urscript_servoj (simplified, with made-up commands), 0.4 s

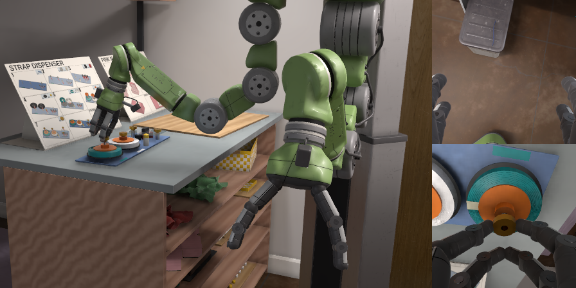R joints 33 -3 45 86 128 138 37, 484 -458 82, 29 -18 -94, 53 85 0, 21, tips 18 -18 146, 18 20 146, -18 6 146, -18 -5 146. L joints 45 -9 61 79 130 135 -130, 425 541 133, 30 30 -91, 82 -57 8, 126, tips 18 74 147, 18 -74 147, -18 -74 147, -18 74 147. Torso joints 682. Base. Camera 792 1107 449, -40 -89 -24, -91 40 3
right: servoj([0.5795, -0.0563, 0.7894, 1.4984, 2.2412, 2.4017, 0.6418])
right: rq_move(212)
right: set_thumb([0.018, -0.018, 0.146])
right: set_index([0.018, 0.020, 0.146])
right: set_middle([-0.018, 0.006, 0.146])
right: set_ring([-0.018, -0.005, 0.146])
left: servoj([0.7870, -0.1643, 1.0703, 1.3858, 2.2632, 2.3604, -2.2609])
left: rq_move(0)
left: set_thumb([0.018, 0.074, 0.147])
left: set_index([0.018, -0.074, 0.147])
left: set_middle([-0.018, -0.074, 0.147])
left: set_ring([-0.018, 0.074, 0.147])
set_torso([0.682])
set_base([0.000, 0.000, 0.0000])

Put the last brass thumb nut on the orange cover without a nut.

right: servoj([0.5792, -0.0560, 0.7685, 1.5051, 2.2587, 2.3762, 0.6600])
right: rq_move(242)
right: set_thumb([0.018, -0.011, 0.144])
right: set_index([0.018, 0.009, 0.143])
right: set_middle([-0.018, -0.003, 0.141])
right: set_ring([-0.018, 0.004, 0.142])
set_base([0.000, 0.000, 0.0003])
